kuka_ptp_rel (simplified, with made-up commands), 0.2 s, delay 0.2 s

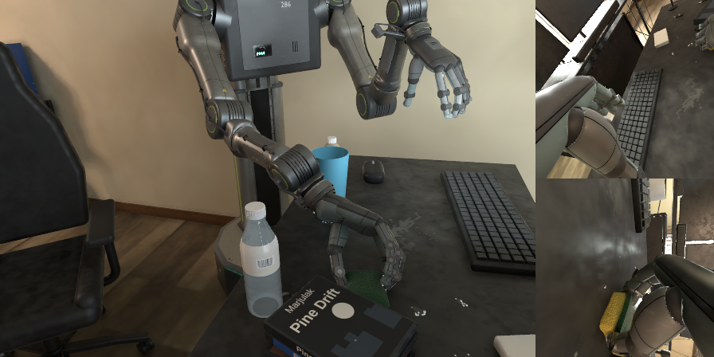R joints 50 10 41 34 -38 -85, 940 -223 21, 63 -31 -71, 43 90 0, 53, tips 18 18 149, 25 89 150, 5 89 149, -14 83 144, -33 86 130. L joints 46 -1 108 -5 -115 11, 695 138 232, 0 0 -100, -100 0 0, 114, tips 18 13 147, 25 -124 148, 5 -124 149, -15 -125 145, -33 -123 122. Torso joints 686. Camera 1369 -561 471, -85 34 -41, 40 91 -8

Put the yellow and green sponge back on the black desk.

R: PTP_REL {A1 2.01, A2 -0.13, A3 -4.16, A4 2.97, A5 1.29, A6 -3.65}
R: GRIP(38.5)
